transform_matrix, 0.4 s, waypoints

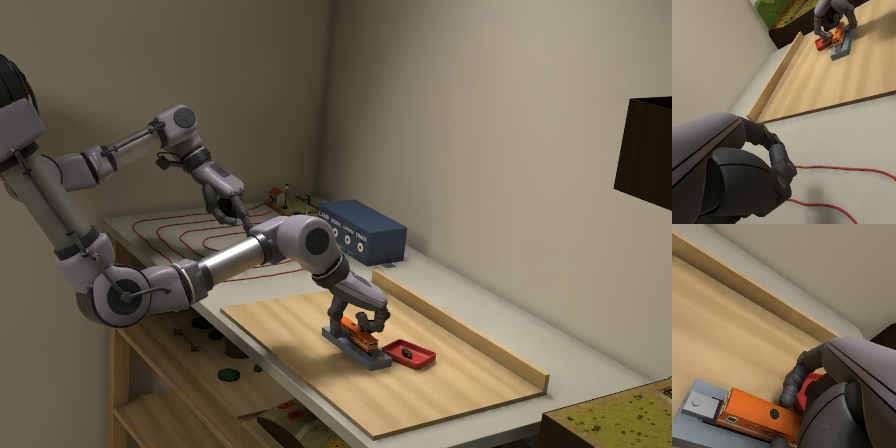R 597 -447 33, 5 -2 -100, 92 -38 5, 15, tips 16 26 108, 23 67 109, 5 44 72, -11 41 64, -27 38 58. L 622 12 81, 4 -11 -99, -52 85 -12, 0, tips 33 -78 95, 26 -110 121, 5 -40 64, -11 -37 59, -27 -36 54. Base. Camera -501 -1605 769, 63 71 -32, 77 -64 9
right matrix: 0.379 0.924 0.046 0.597 0.926 -0.378 -0.019 -0.447 0.000 0.049 -0.999 0.033; gripper: 0.015; thumb: 0.016 0.026 0.108; index: 0.023 0.067 0.109; middle: 0.005 0.044 0.072; ring: -0.011 0.041 0.064; little: -0.027 0.038 0.058
left matrix: -0.856 -0.516 0.039 0.622 -0.517 0.849 -0.113 0.012 0.025 -0.117 -0.993 0.081; gripper: 0.000; thumb: 0.033 -0.078 0.095; index: 0.026 -0.110 0.121; middle: 0.005 -0.040 0.064; ring: -0.011 -0.037 0.059; little: -0.027 -0.036 0.054
base: 0.000 0.000 0.000

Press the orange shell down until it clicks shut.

right matrix: 0.379 0.924 0.046 0.596 0.926 -0.378 -0.019 -0.447 0.000 0.049 -0.999 0.046; thumb: 0.016 0.025 0.108; index: 0.022 0.067 0.109; middle: 0.005 0.044 0.074; ring: -0.011 0.040 0.066; little: -0.027 0.038 0.059
left middle: 0.005 -0.040 0.065
